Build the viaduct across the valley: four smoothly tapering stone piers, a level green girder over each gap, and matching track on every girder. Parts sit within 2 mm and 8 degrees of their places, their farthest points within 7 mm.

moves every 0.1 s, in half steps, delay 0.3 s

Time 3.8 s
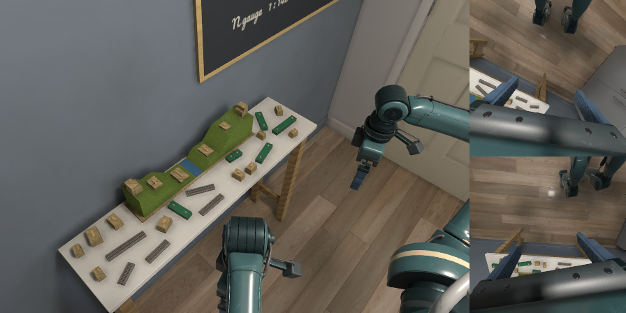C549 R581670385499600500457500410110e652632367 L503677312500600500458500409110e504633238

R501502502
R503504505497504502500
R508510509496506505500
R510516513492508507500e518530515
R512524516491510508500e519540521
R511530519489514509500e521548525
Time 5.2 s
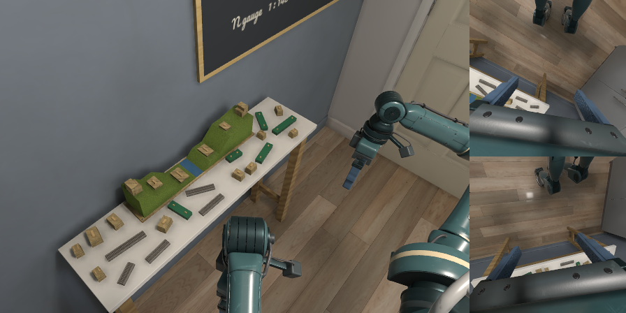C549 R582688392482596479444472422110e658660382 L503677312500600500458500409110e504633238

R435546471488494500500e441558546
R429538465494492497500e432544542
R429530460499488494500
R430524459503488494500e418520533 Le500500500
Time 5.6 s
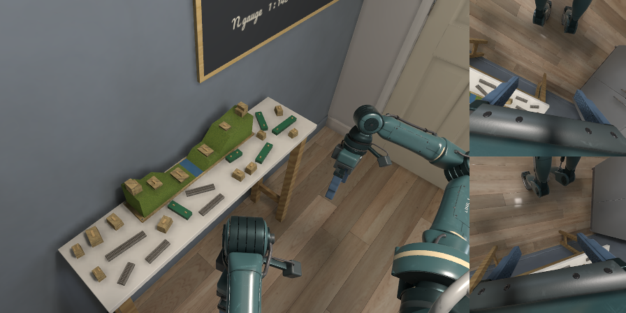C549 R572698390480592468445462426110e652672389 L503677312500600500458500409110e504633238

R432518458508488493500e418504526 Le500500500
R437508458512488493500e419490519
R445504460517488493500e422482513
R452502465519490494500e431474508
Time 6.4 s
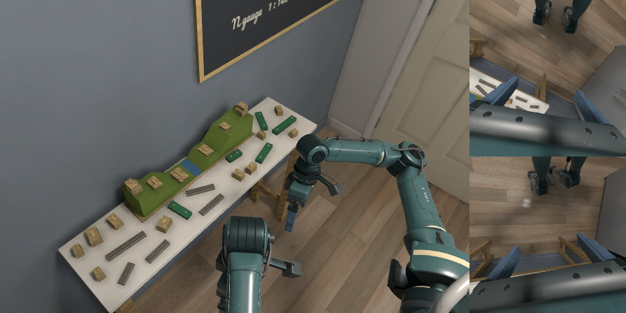C549 R544707373494597475454475415110e617676401 L503677312500600500458500409110e504633238

R482494492518496499500e468472493
R487494494515498498500e475476493
R491496496511500498500e483480494
R495498499506500499500e491486496
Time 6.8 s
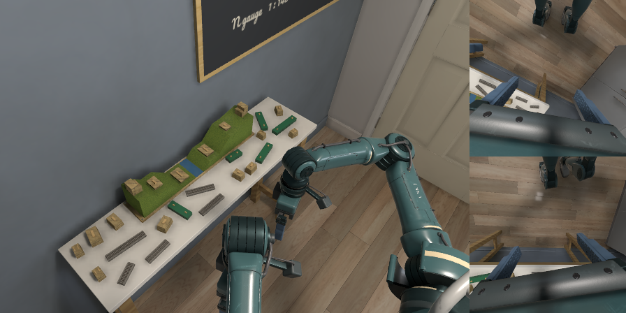C549 R537706369499600491457491410110e606668400 L503677312500600500458500409110e504633238

hold
hold
hold
B502499499
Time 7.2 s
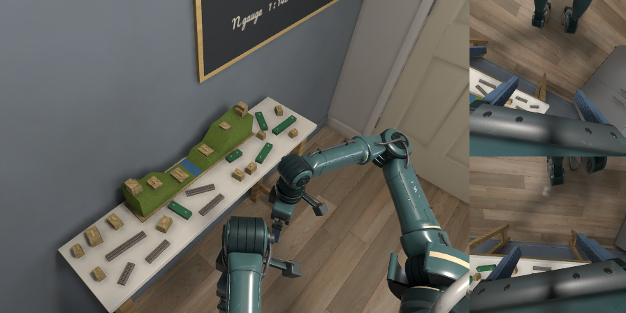C549 R535705368500600500458500409110e602663399 L503677312500600500458500409110e504633238

B506496497
B512491495
B517487493
R499500503 B522483491
B527479489
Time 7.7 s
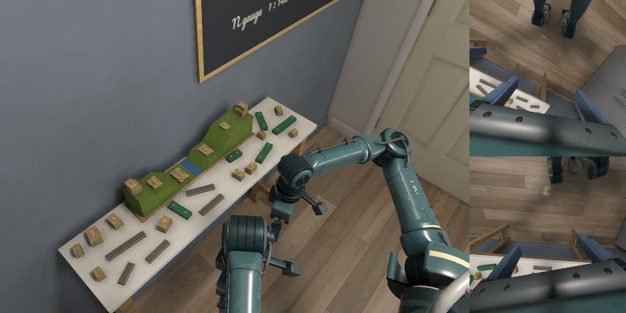C549 R535705369500600500457500410110e602663400 L503677313500600500458500409110e503633239

B532476486
B536473484
B540470483
B543468482
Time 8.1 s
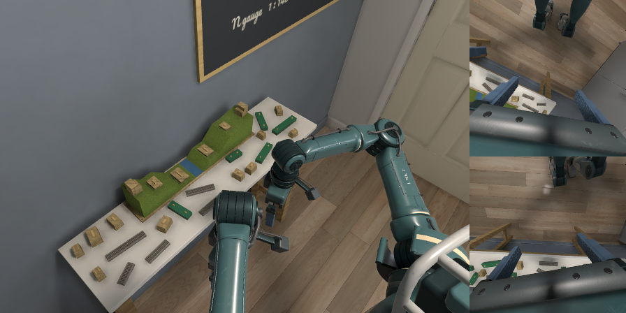C549 R532705384500600500454500411110e600663415 L498677329500600500455500411110e495633258

B545466481
B547464480
B549462479
B550461478
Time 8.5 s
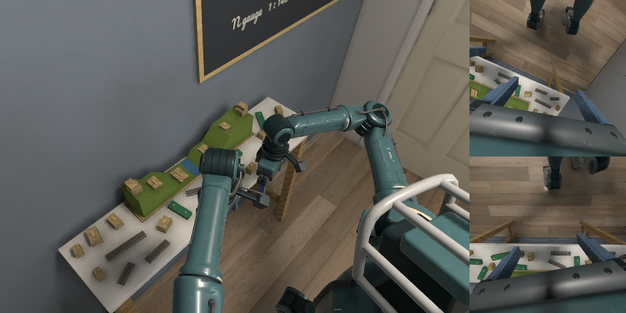C549 R528705404500600500450500413110e598663429 L492677351500600500451500413110e486633277

B550461478
B550462478
B550462479
B548463480
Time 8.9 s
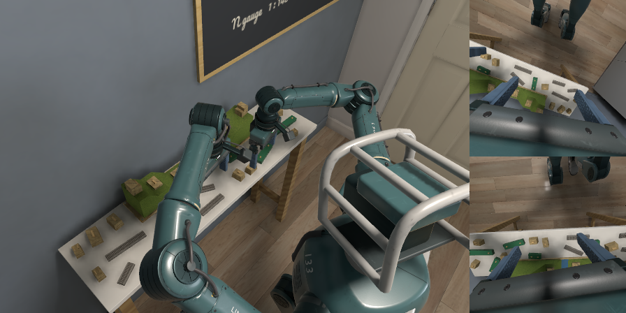C549 R525705432500600500445500417110e596663453 L485677382500600500445500416110e475633308

B546465480
B543467481
B540469483
B537472484
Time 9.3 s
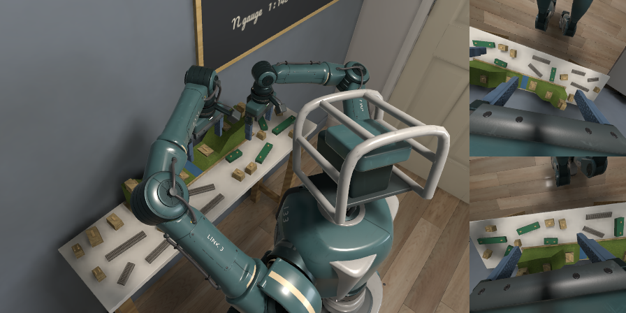C549 R524705462500600500440500420110e596663478 L481677414500600500440500420110e466633341

B533475486
B529479488
B524482490
B519486492
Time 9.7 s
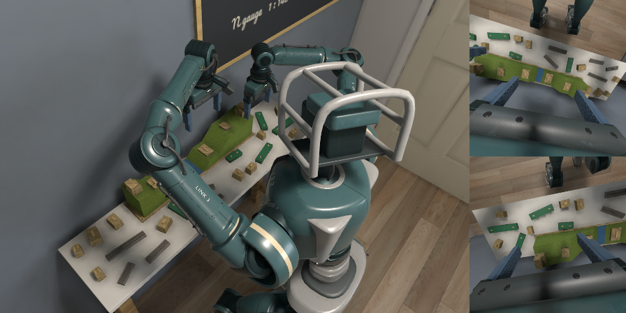C549 R524705486500600500435500424110e597663498 L479677440500600500435500424110e460633368

B514490494
B508494496
hold
hold
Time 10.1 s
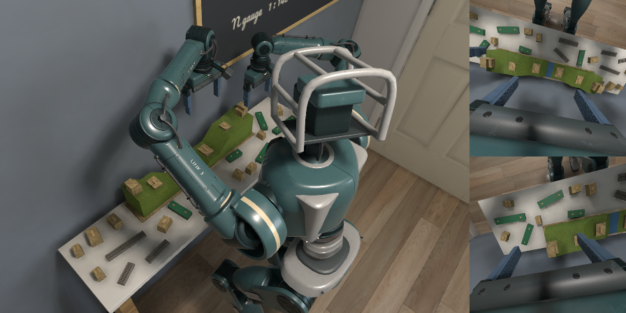C549 R525705500500600500433500426110e598663510 L478677456500600500433500426110e457633385

hold
hold
hold
hold
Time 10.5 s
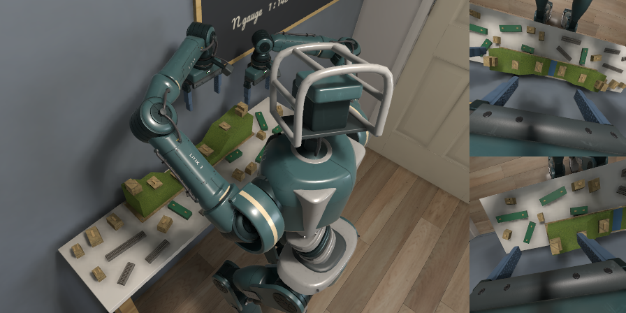C549 R525705503500600500432500426110e598663512 L478677459500600500432500426110e456633388

R500500500500500500460 L499502498500500500460
R506508506500500500460 L496510493500498500460
R511516512500500500460 L490520483500496500460
R519530521501500502460 L483538466500496500462
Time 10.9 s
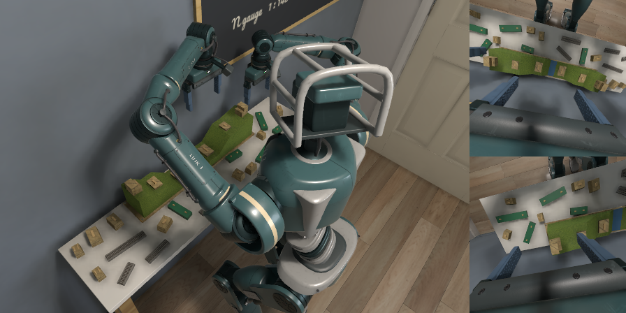C549 R525705503500600500432500426110e598663512 L478677459500600500432500426110e456633388

R524540526501500502460 L474556450500494500500
R520536519500500500460 L468570440500490500500
R510524510500500500467 L467576434500488500500e459522436
R503512505 L466578432500488500500e462524434
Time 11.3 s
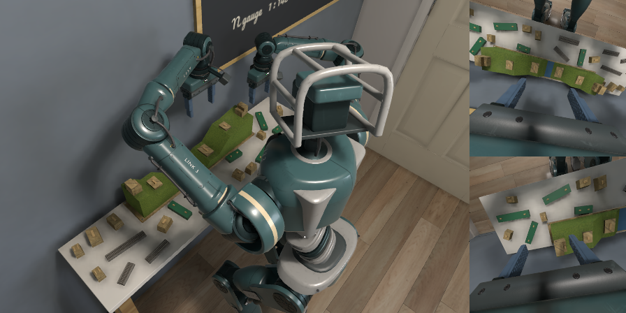C549 R529711507499600500432500426072e603667512 L474685452500600500435500424073e450635381

R501504502 L465576430500488500500e465530435
L463578431500490500500e468534436
L463578431498490501500e472536435
L466578432498488501500e475540436
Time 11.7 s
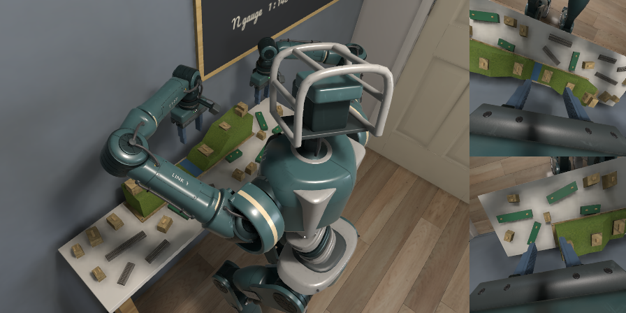C549 R530714508499600500432499426040e605669512 L468700439500600500441500419062e443639370

L466578432500488500500e479544436
L465578430500490500500e484542433
L465578430500490500500
L466578432500488500500
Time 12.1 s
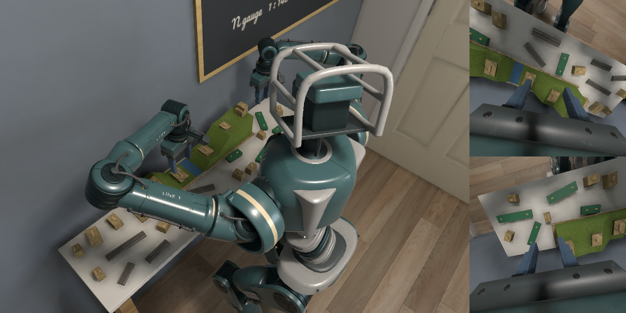C549 R530714508499600500432499426039e605669512 L460718424500600500449500414062e436648356

L466576432498488501500
L468572440498490501500
L473564449500492500500e504552447
L483548466500494500500e503542466
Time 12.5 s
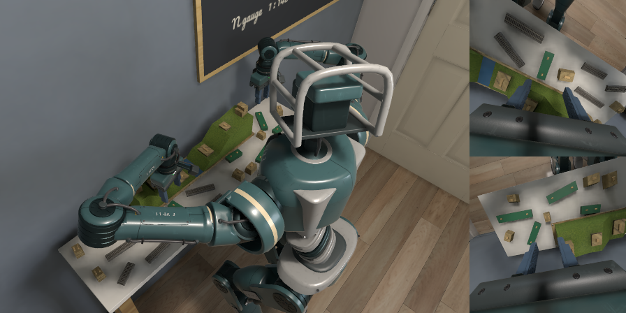C549 R530714508499600500432499426039e605669512 L452735408500600500456500410062e433658340

L490532483500496500500
R500500500 L495516496
L499504498
hold
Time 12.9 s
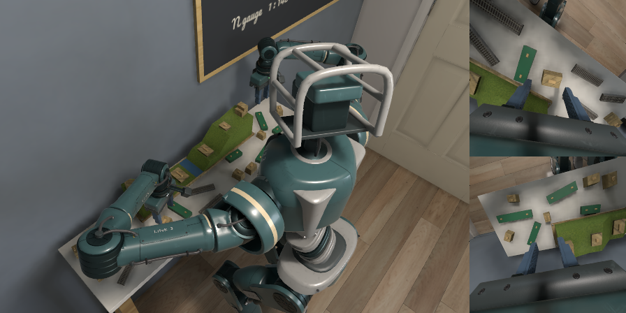C549 R530714508499600500432499426039e605669512 L448748399500600500461500408062e434669329

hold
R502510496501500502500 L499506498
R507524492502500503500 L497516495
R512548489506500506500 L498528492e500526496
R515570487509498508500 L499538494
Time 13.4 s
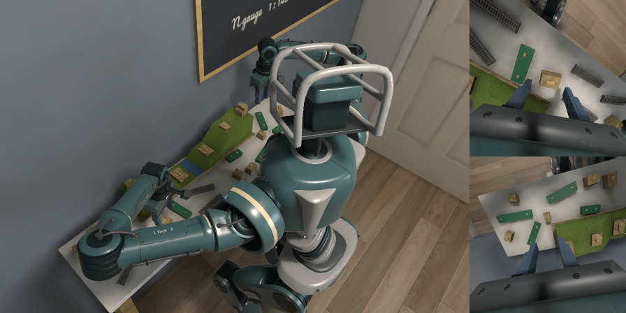C549 R530714508499600500432499426039e605669512 L447749398500600500461500408062e434670328

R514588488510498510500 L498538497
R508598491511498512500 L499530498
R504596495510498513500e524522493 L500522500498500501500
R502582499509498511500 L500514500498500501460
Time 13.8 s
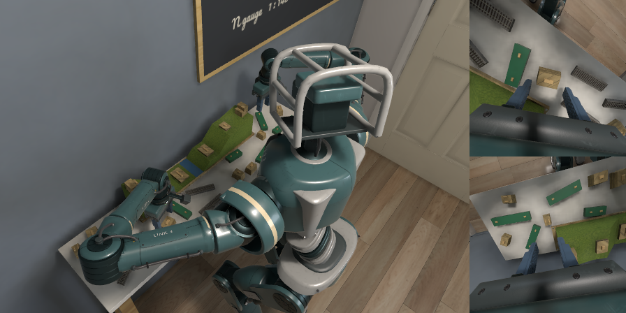C549 R532724506495600504433500426039e610673511 L447755397500600500461500408062e434674327

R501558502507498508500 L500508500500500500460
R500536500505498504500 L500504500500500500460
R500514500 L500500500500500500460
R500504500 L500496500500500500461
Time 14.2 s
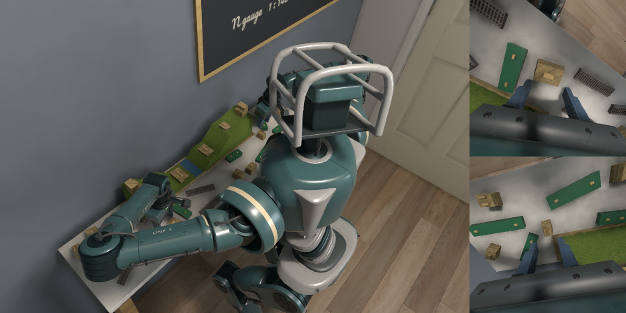C549 R533746505485598512434499425039e615679509 L447760397500600499461499408053e433675330

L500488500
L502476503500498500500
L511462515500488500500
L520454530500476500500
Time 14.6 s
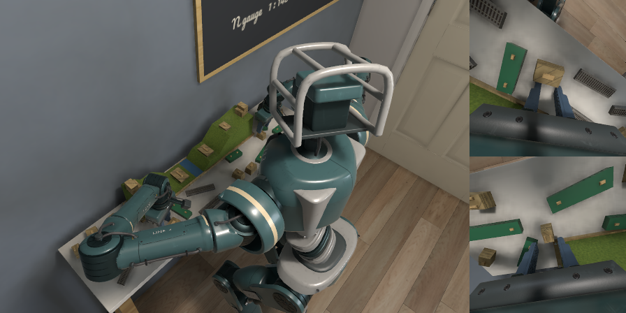C549 R533749505484598514434500425039e615680509 L447760397500600499461499408017e433675329

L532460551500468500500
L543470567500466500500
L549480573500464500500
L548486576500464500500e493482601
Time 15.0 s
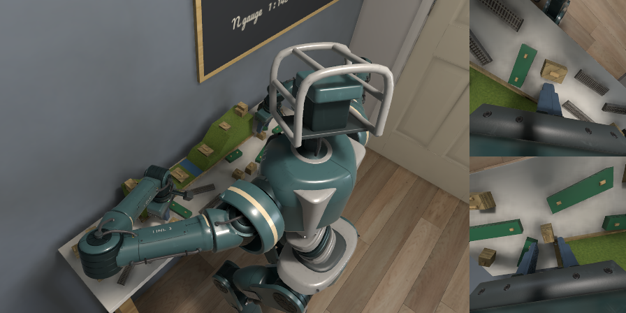C549 R533749505484598514434500425039e615680509 L450751401500600499473499404000e431671335

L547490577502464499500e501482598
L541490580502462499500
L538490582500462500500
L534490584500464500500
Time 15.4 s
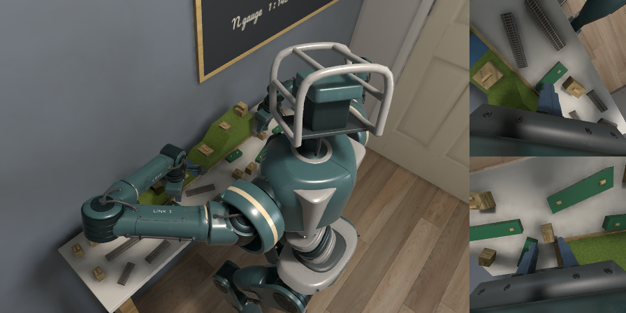C549 R533749505484598514434500425039e615680509 L459747416500600499496498400000e430668351

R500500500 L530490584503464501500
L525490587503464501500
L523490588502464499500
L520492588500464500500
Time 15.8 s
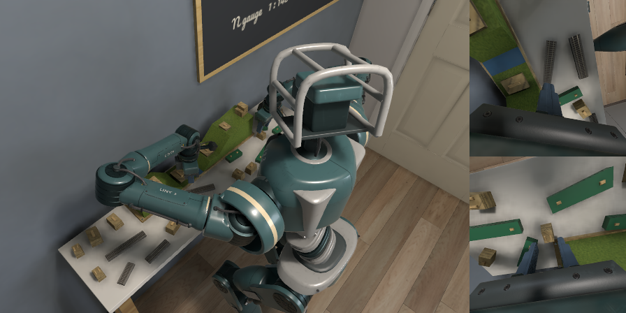C549 R533749505484598514434500425039e615680509 L468745436500600499528499404000e434667377

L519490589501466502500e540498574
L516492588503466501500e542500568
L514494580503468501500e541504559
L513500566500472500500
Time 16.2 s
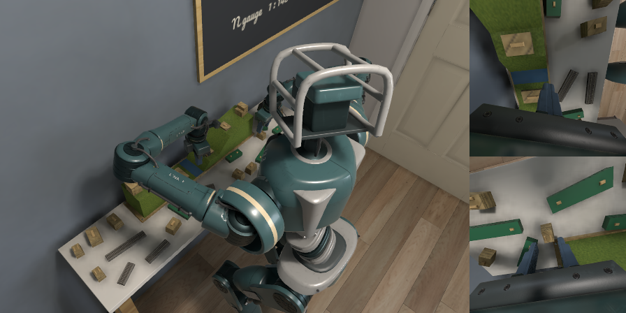C549 R533749505484598514434500425039e615680509 L473743453500600499551499414000e439667390

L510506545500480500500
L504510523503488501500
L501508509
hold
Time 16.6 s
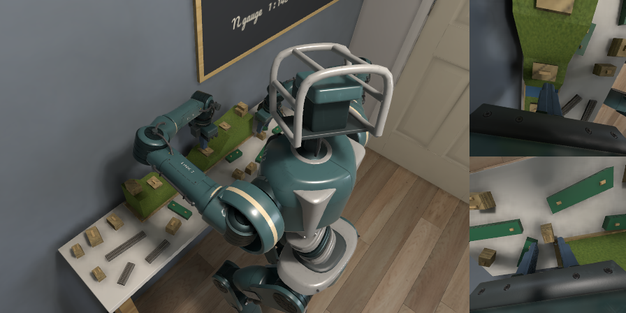C549 R533749505484598514434500425039e615680509 L476742472500600499571499430000e450669406

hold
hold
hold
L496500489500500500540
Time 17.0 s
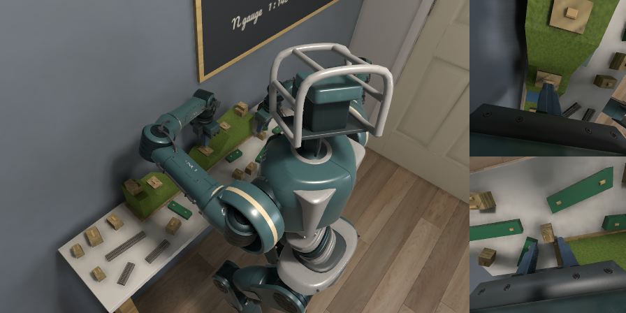C549 R533749505484598514434500425039e615680509 L477744474499600500574501432000e450670406

L492500474500498500540
L486502451500498500540
L478504430500498500534
L473504412500496500500
L471504401
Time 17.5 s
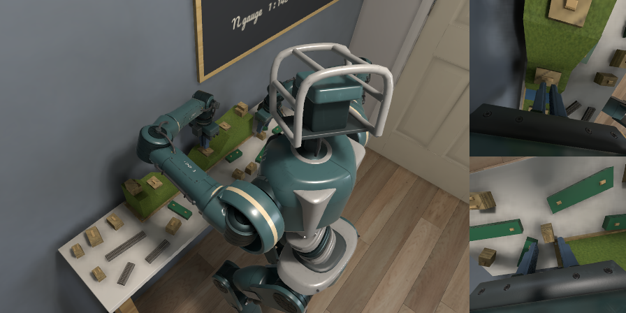C549 R533749505484598514434500425039e615680509 L476744470499600500574501433017e446668401

L471506397499496498500
L471506397e465486407
L471506397498496501500e471488406
L471504397498496501500e476498403
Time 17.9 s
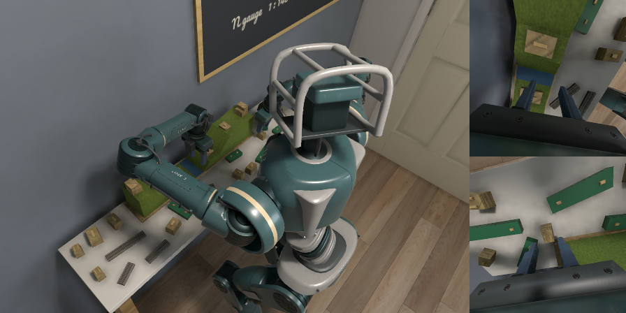C549 R533749505484598514434500425039e615680509 L470744453499600500575501434046e439666389

L469504398497496499500e481502395
L469506398499496498500e491506392
L471506397500496500500e500510383
L472506399498496501500e508514385
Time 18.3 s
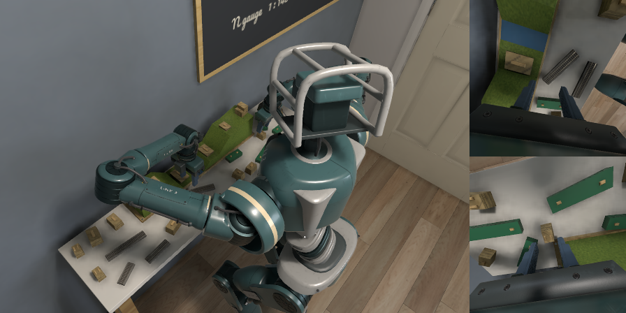C549 R533749505484598514434500425039e615680509 L464746430500600500577500437046e432665367

L473510409e513520391
L477514423500498500500e521522407
L485518449
L492520474497498499500
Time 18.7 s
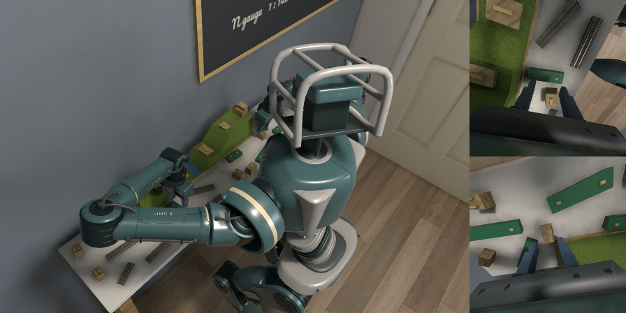C549 R533749505484598514434500425039e615680509 L457747405500600500579500439046e432668335

hold
L499504498
hold
hold
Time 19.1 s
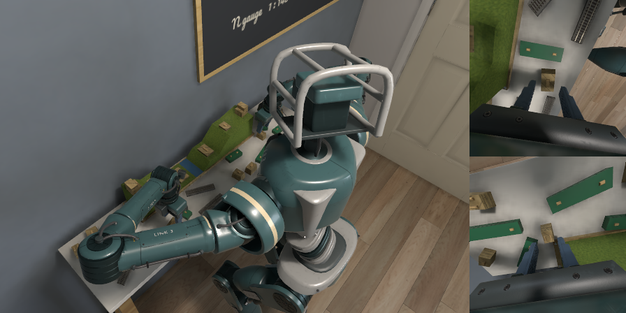C549 R533749505484598514434500425039e615680509 L454750395501600500580499440046e434671327

L501502502500496500500
L501506502501490502500
L498514501501482502500
L500522500500476500500e498522504
L501530502500482500500e495524503
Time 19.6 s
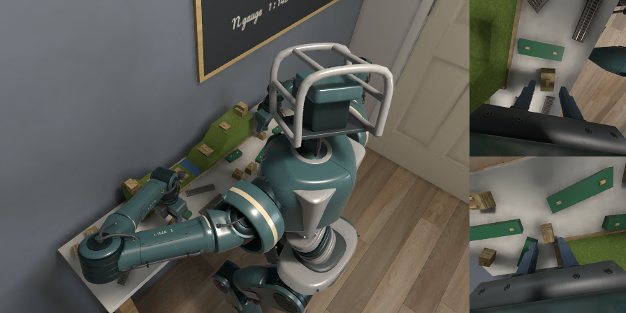C549 R533749505484598514434500425039e615680509 L454751395500600499582499442046e434672327

L500536500500490500500
L498530501
L500520500
L500508500
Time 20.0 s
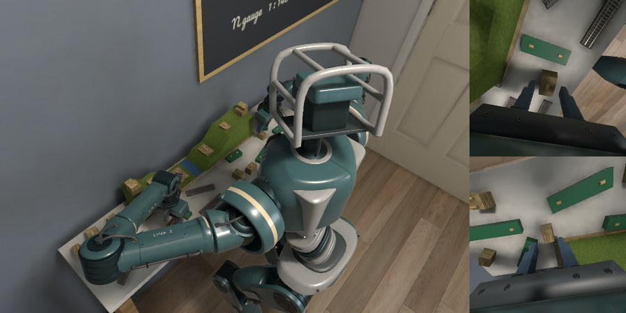C549 R533749505484598514434500425039e615680509 L454757395500600499589500454046e433676329

hold
hold
L500500500500500500460
L500500500500500500460
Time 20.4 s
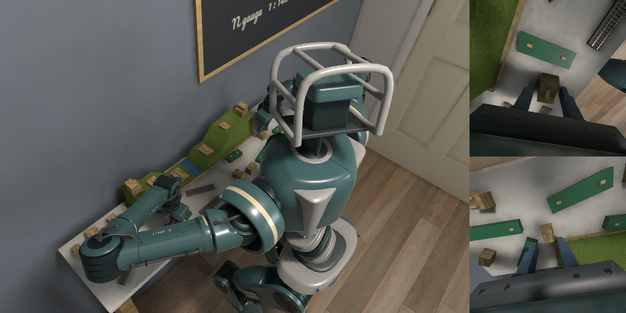C549 R533749505484598514434500425039e615680509 L454760395500600499589500455046e433677330

L500500500500500500460
L500500500500500500465
hold
hold
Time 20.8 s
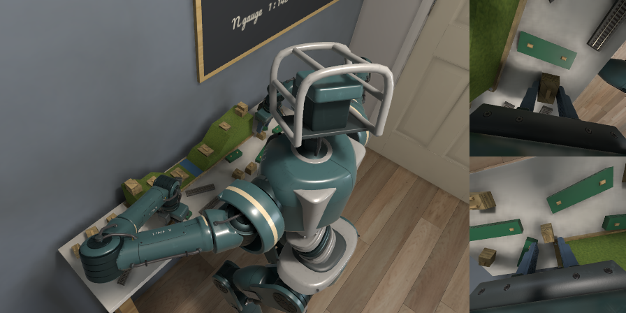C549 R533749505484598514434500425039e615680509 L454760395500600499589500455032e433677330

L500498500
L500488500
L501476502500504500500
L505468509500514500500
L511464519500524500500
L519466533500532500500
